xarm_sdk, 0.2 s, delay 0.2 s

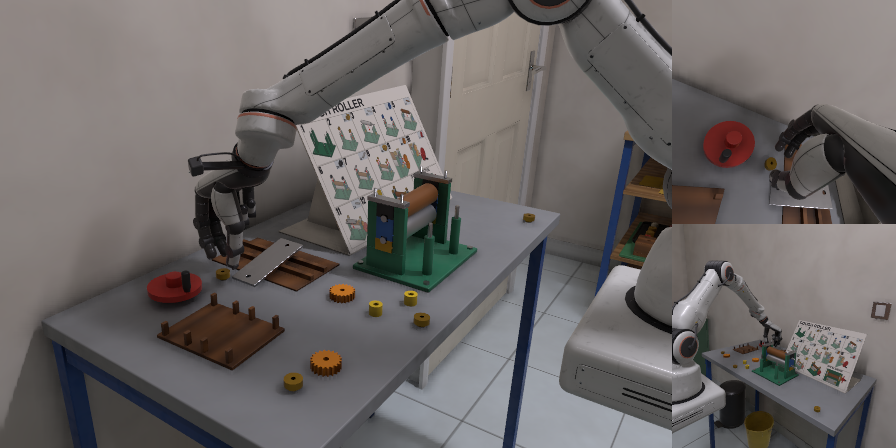R 762 220 52, 0 0 -100, 95 -30 0, 34, tips 21 39 177, 34 94 178, 9 94 178, -14 57 93, -30 56 84. Base. Camera 51 881 496, 54 -76 -38, -81 -58 1
arm.set_servo_cartesian([762.1, 219.6, 52.1, -179.8, 0.1, 72.5])
arm.set_gripper_position(213)
arm.move_thumb(21.4, 38.7, 176.8)
arm.move_index(34.2, 94.3, 178.1)
arm.move_middle(8.7, 93.9, 178.3)
arm.move_ring(-14.0, 56.6, 93.4)
arm.move_little(-30.0, 55.7, 84.4)
base.move(0.0, 0.0, 0.0)

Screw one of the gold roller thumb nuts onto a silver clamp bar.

arm.set_servo_cartesian([764.3, 224.8, 23.5, -180.0, 0.0, 72.6])
arm.set_gripper_position(169)
arm.move_thumb(21.4, 43.2, 176.8)
arm.move_index(33.2, 90.3, 178.1)
arm.move_middle(8.7, 88.9, 178.2)
arm.move_ring(-14.2, 56.9, 93.6)
arm.move_little(-30.1, 55.3, 84.0)
